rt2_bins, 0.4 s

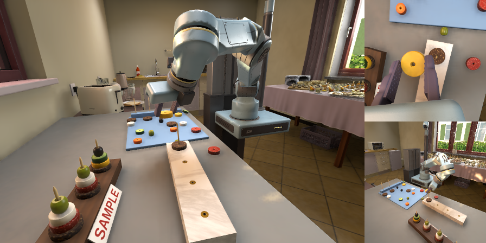R 457 -498 153, -56 -18 -81, -31 95 0, 37. Camera 903 -577 269, -92 22 -32, 24 97 -4

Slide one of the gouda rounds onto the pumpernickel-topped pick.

0 140 161 118 128 128 134 158
